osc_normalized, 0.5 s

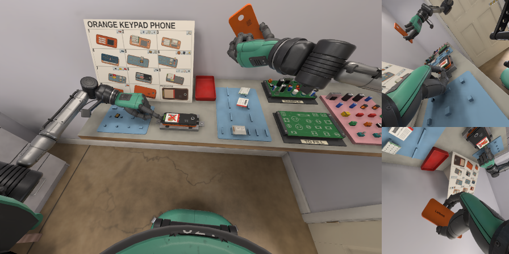R 580 -116 271, 97 3 23, 13 76 -63, 51, tips 14 13 124, 23 80 125, 6 80 125, -10 43 56, -22 42 51. L 484 217 -4, 1 -43 -90, 1 90 -43, 0, tips 33 -78 94, 28 -110 123, 6 -40 64, -10 -38 59, -22 -37 55. Base. Head 5 46. Camera 133 10 430, 59 6 -80, 8 -100 -1

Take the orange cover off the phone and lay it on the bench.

[-0.071, 0.064, -0.215, 0.158, 0.495, -0.167, 0.24, 0.000, 0.000, 0.000, 0.000, 0.000, 0.000, 0.000, 0.000, 0.000, 0.000, 0.000, 0.000, 0.000, 0.000, 0.000, 0.001, -0.005, -0.001, 0.000, 0.000, 0.000, 1.00, 0.000, 0.000, 0.000, 0.004, 0.020, 0.002, 0.000, 0.000, 0.000, 0.000, 0.000, 0.000, 0.000, 0.000, 0.000, 0.000, -0.001, -0.001, 0.000, 0.000]
